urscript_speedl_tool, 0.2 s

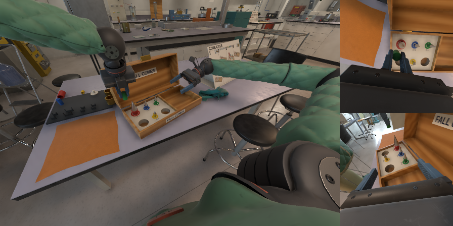R 40 322 564, -83 36 -42, -45 0 89, 110. L -203 282 423, -13 97 22, 88 1 48, 19. Base. Head -29 43. Camera 463, 0 68 73, 100 0 0

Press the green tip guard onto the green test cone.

speedl(in_tool([0.000, 0.000, 0.000, 0.00, 0.00, 0.00]), a=5) # right
rq_move(0) # right
speedl(in_tool([0.017, 0.221, 0.003, 0.00, 0.00, 0.00]), a=5) # left
rq_move(255) # left
set_base([0.000, 0.000, 0.00])
set_head([0.00, 0.00])
